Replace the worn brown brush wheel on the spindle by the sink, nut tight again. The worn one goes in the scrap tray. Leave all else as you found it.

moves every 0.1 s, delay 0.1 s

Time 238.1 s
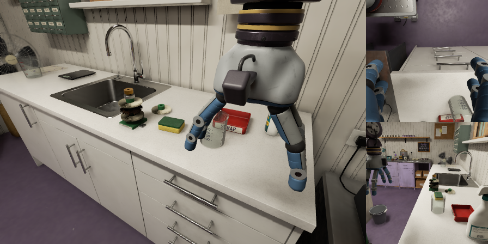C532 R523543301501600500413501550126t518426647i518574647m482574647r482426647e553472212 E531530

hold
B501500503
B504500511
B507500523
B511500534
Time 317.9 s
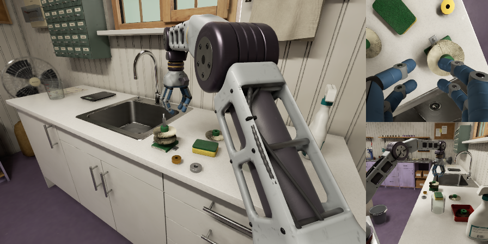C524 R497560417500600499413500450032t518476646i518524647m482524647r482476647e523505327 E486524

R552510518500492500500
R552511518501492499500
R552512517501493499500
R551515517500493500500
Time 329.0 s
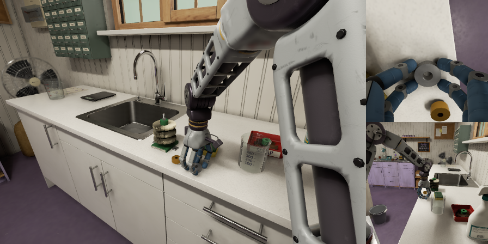C524 R513596373500600500432500427028t518478646i518522646m482524646r482478647e534483297 E486524

Rt500504500i500495500m500496500r500505500
Rt500501500i500499500m500500501r500501500
Rt500505498i500492497m500493498r500508497
Rt500510496i500485494m500485494r500516494
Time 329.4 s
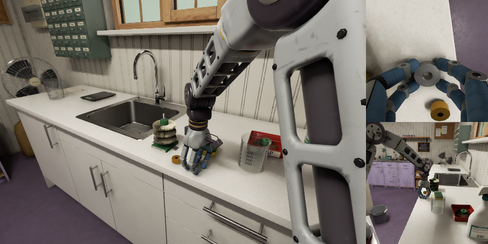C524 R513596373500600500432500427023t518481647i518520647m482521647r482480647e534483297 E486524

Rt500513495i500479492m500480492r500520492
Ri500481493
R500498500
R500494500
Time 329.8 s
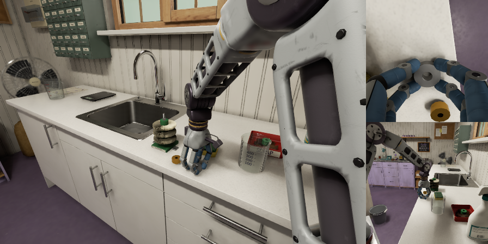C524 R513597373500600500432500427018t519483646i518518646m482519646r482482646e534483297 E486524

R500483501m500483494
R498472502
R494460508
R488454516
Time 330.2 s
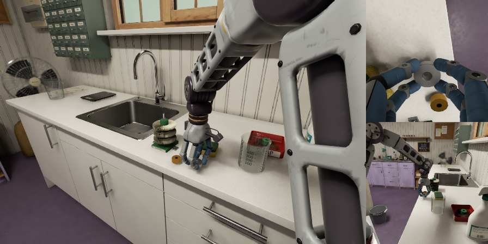C524 R513590374500600500432500427018t519483646i518518646m482518646r482482646e535481294 E486524

R480459526
R473467534
R470473538
R469475539
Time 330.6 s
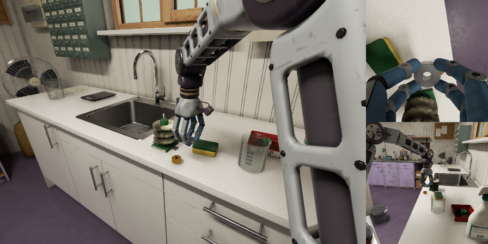C524 R505573384500600500432500427018t519483646i518518646m482518646r482482646e532483298 E486524

R469477540
R469477540
R471478539
R474481535
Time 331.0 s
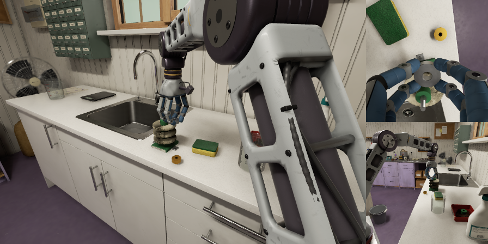C524 R491562401501600500432500427018t519483646i518518646m482518646r482482646e524493313 E486524

R481491525
R489501515
R496503507
hold
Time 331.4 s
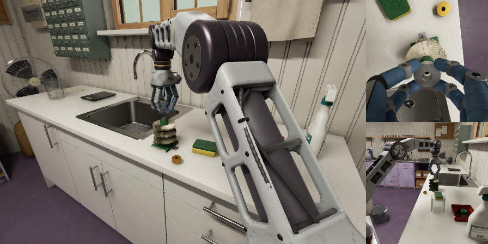C524 R482558412500600500432500427018t519483646i518518646m482518646r482482646e517505325 E486524

R500500500
hold
hold
hold
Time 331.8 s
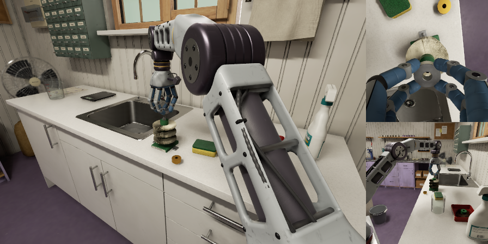C524 R482558412500600500432500427018t519483646i518518646m482518646r482482646e517505325 E486524

hold
R500500499
R500502499
R500504499
R500505500
R500504500
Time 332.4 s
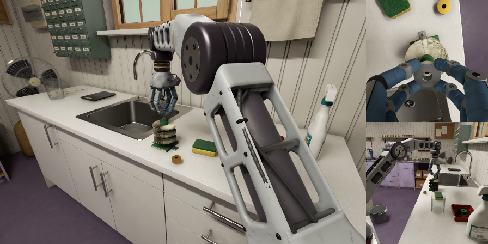C524 R482560412500600500432500427018t519483646i518518646m482518646r482482646e517505325 E486524

R500505500
R500505500
R500505500
R500504500
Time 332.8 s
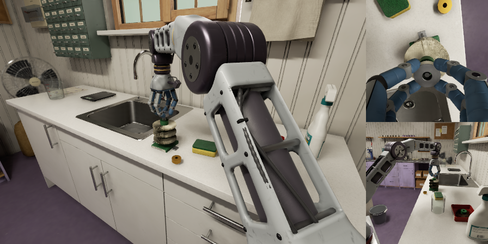C524 R482562412500600500432500427018t519483646i518518646m482518646r482482646e517505324 E486524

R500504500
R500504500
R500505500
R500505500
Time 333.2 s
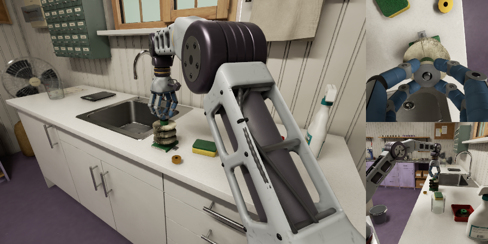C524 R482564412500600500432500427018t519483646i518518646m482518646r482482646e517504324 E486524

R500505500
R500505500
R500503500
Rt499512495i501483494m501483494r501518493
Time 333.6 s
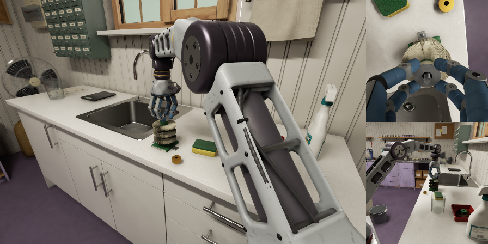C524 R482566412500600500432500427018t519483646i518518646m482518646r482482646e517504324 E486524

Ri501483494m501483494r501518493
R500500500i501483493m501483493r501518492
Ri501482493m501483493r501518493
Rt500506498i501491497m501491497r501509497
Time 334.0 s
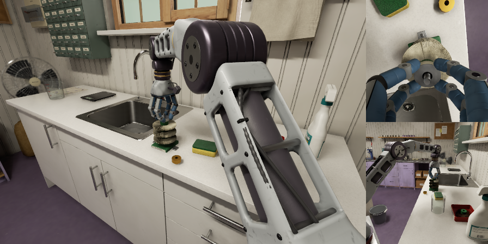C524 R482567412500600500432500427018t519483646i518518646m482519646r482483646e517504324 E486524

Rt500499500i500499500m500500501r500500501
R500499500i500501500m500501500r500499500
hold
Rt500500499i500500499m500500499r500500499
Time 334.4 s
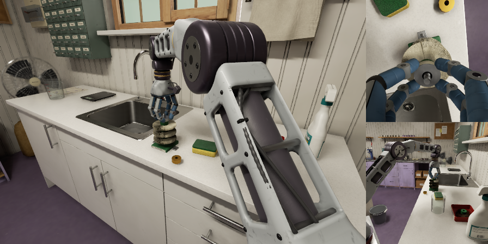C524 R482566412500600500432500427022t519481646i518520647m482520647r482480647e517504324 E486524

Rt500499500i500501500m500501500r500499500
R500493500t500495500i500505500m500505500r500495500
R500482499t500491501i500508500m500508500r500492500
R502478496500497500500
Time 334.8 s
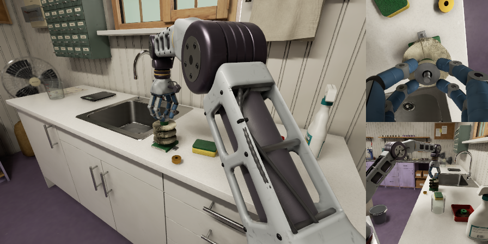C524 R482564412500600500432500427028t519478646i518523646m482523646r482478646e517504324 E486524

R505484490500494500500t500496500i500503500m500502500r500497500
R508492482500490500500
R511497473500485500500
R513499468500482500500
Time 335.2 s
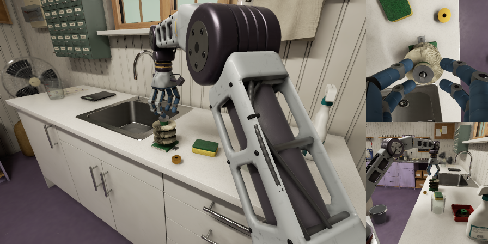C524 R484559406500600500441500419039t519473646i518527646m482527646r482473646e519500320 E486524

R514500467500481500500
R513504468500481500500
R513509470500481500500
R511518473500481500500
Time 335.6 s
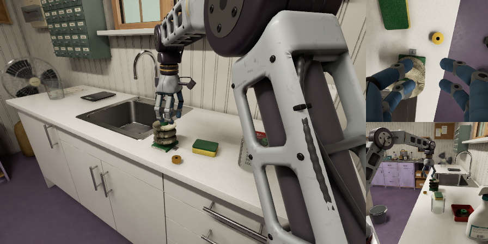C524 R490560392500600500466500406038t519473646i518527646m482527646r482473646e525489306 E486524

R510528477499482500500
R508538482499483499500
R505547489500484500500
R502546494500487500500
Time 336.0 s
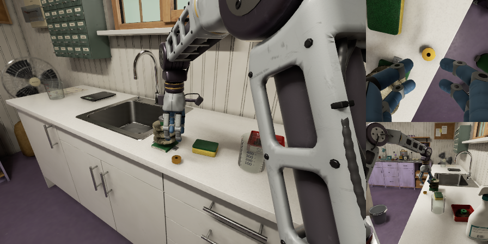C524 R495573383500600500492500400038t519473646i518527646m482527646r482473646e528485299 E486524

R501537497500491500500
R500522499500495500500
R500509500
hold
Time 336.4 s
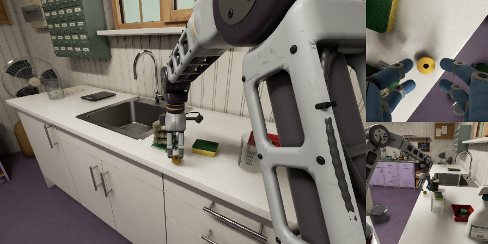C524 R495587382500600499504499400038t519473646i518527646m482527646r482473646e527486302 E486524

hold
hold
R501509501t499503500i500497500m500497500r500503500
R501518501t499504500i500496500m500496500r500505500
R500522501t500504500i500496500m500496500
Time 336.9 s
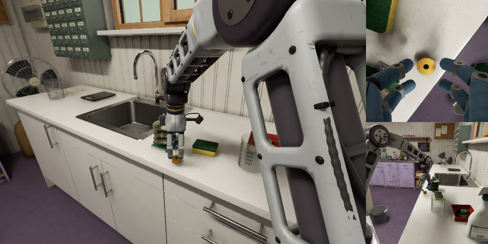C524 R495588382500600499504499400037t519473646i518527646m482526646r482474646e527487303 E486524

R500518500t500504500i500496500m500496500r500505500
R500511500501499500500t500504500i500496500m500496500r500505500
R500503500t500504500i500496500m500496500r500505500
R500500500500500500500t500504500i500496500m500496500r500505500
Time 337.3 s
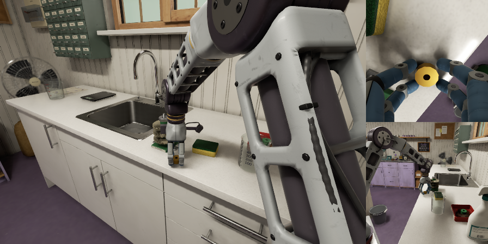C524 R495596382500600500504500400027t518479646i518522646m482521646r482479646e526488305 E486524

Rt500504500i500496500m500496500r500505500
Rt500504500i500496500m500496500r500505500
Rt500504500i500496500m500496500r500505500
Rt501500500i500499500m500499500r500501500
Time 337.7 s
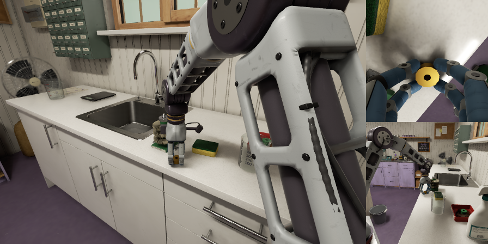C524 R495596383500600500504500400018t518483646i518518646m482517646r482485647e526488305 E486524

Rt500504498i500492497m500492497r500508497
Rt500510496i500484494m500485494r500515493
Rt499513495i500481492m500481492r500519491
R500498500m500484493
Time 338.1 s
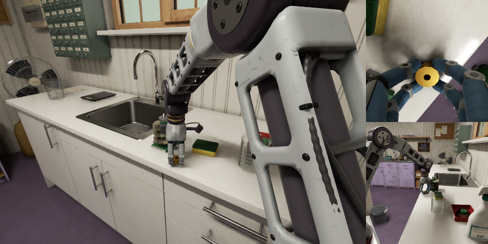C524 R495596383500600500504500400014t519485646i518515646m482514646r482487646e526488305 E486524

R500494500
R500483500r500516493
R500471501500499500500
R498457504500497500500
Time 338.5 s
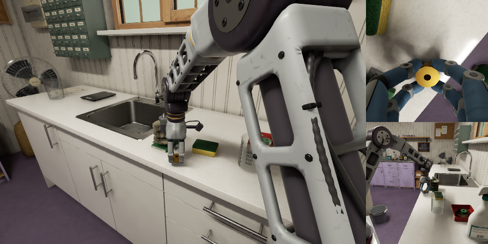C524 R495593382500600500504500400013t519486646i518515646m482513645r482488645e526487304 E486524

R496450508500496500500
R492449517500496500500
R488455527500495500500
R484464537500494500500
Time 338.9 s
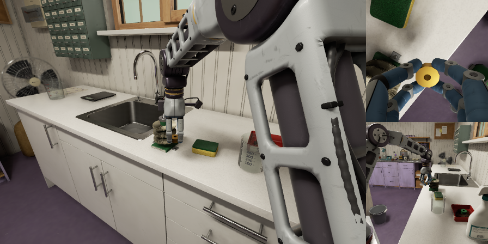C524 R493572387500600500509500400013t519486646i518515646m482513645r482488645e527486302 E486524

R482470542500494500500
R481476544500494500500
R483480540500495500500
R488492529500497500500
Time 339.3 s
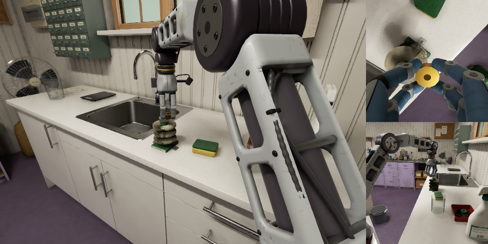C524 R486558403500600500518500402013t519486646i518515646m482513645r482488645e521496316 E486524

R493502517501498500500
R496503508
hold
R500500500
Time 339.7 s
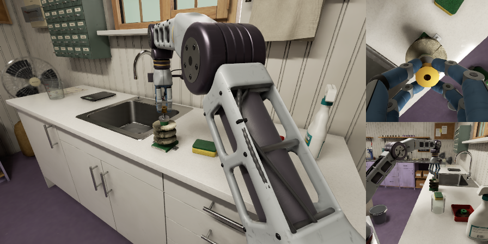C524 R482557412501600500521500402013t519486646i518515646m482513645r482488645e517505325 E486524

hold
hold
R500502500
R499504501
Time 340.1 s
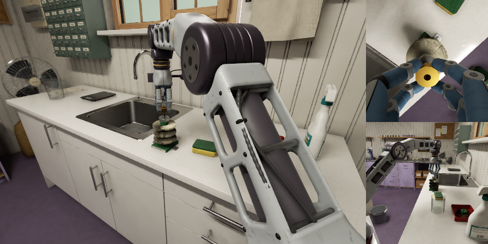C524 R482557412500600500521500402013t519486646i518515646m482513645r482488645e517505325 E486524

R499505501
R499505500
R500504499
R500504500t499512495i501482492r501515494
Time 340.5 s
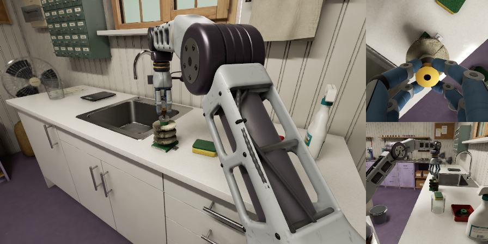C524 R481560412500600500521500402013t519486646i518515646m482513645r482488645e517505325 E486524

R500504500i501482492
R500504500i501482492
R500503500i501483492m501487494r501515493
R500504500
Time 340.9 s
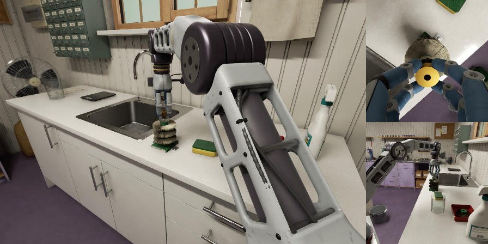C524 R481561412500600500521500402013t519486646i518515646m482513645r482488646e517505325 E486524

R500500500
R499499500
hold
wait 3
R499500500499511501500
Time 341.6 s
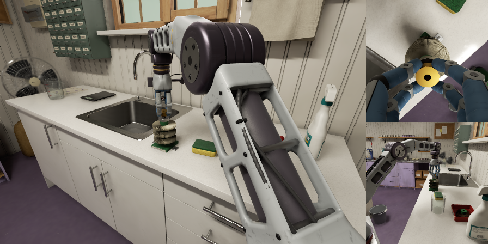C524 R481561412501600500521500402013t519486646i518515645m482513645r482489645e517505325 E486524

R500500500499524501500
R500500499500536500500
R500500499500544500500
R500500499499552501500
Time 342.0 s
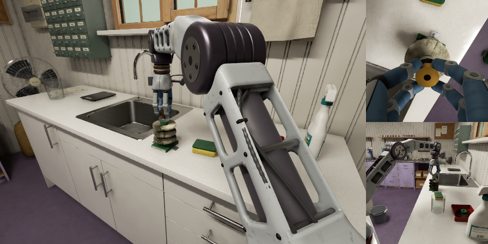C524 R482561412500600501482501402012t519486646i518514645m482513645r482489645e517505325 E486524

R500500499499558501500i501483493m501487495r501514494
R500500499499560500500
R499500499499561500500
R499500499499561501500i501484493m501487495r501515494
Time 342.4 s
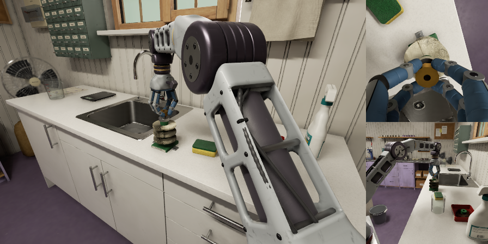C524 R482561412500600500414500448012t519486646i518514645m482513645r482488646e517505324 E486524

R499500499499561501500i501484493m501487495r501515493
R499500499499561500500t500511495m500485493r500517492
R499500499499561500500
R499500499500561500500
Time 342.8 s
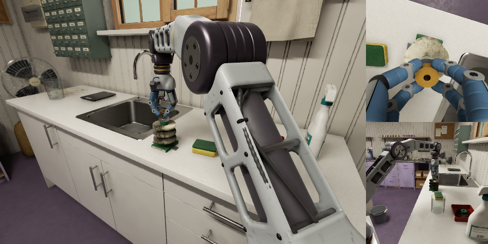C524 R482561412500600500406500535011t519486645i518514645m482513645r482488646e517505324 E486524

R499500499500561500500
R499500499499561500500
R498500500499561501500
R498500500500561501500
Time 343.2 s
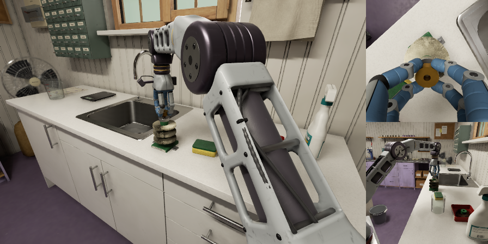C524 R482562412501600500469500595011t520487645i518514645m482513645r482488645e517505324 E486524

R499500500500560500500
R499500500500560500500
R498500500500561500500
R498500500500561501500
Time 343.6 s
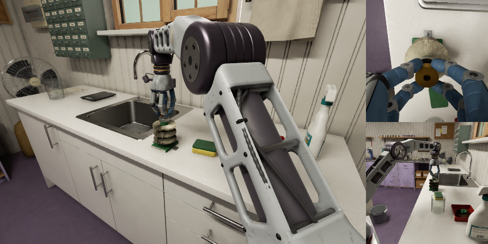C524 R482562412501600500554499584010t520487645i518514645m482513645r482488645e517505325 E486524

R499500500500561501500
R499500501499561500500
R499500501499561500500
R499500500500561500500
